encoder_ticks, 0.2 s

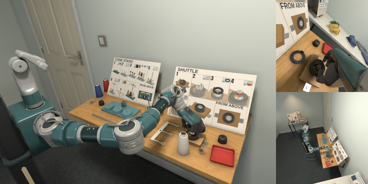R joints 102 63 -100 78 57 -95 92, 575 -506 52, -1 -1 -100, 18 -98 1, 15, tips 17 26 106, 17 68 107, 6 43 74, -10 40 66, -21 39 60. Torso joints 520. Base. Camera -57 -882 664, 57 68 -46, 73 -68 -10
3214,2769,912,2938,2700,967,3090,15,17,26,106,17,68,107,6,43,74,-10,40,66,-21,39,60,520,0,0,2048

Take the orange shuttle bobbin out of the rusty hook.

3199,2773,911,2943,2697,977,3100,15,17,26,106,17,68,107,6,44,74,-10,41,65,-21,39,60,520,0,0,2048
